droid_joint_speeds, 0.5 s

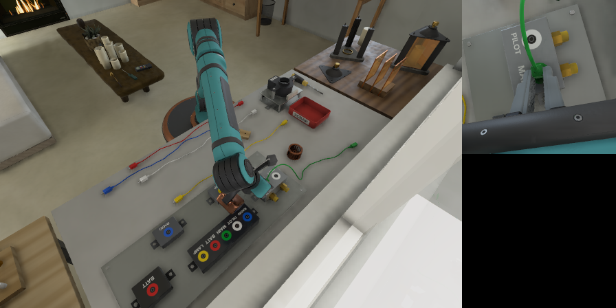R joints 37 26 77 31 94 59, 759 -383 880, 9 58 -81, 99 -15 0, 13. Camera 952 -746 1533, -43 45 -78, 74 67 -1

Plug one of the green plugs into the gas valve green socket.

[0.00, 0.00, 0.00, 0.00, 0.00, 0.00, 0.75]
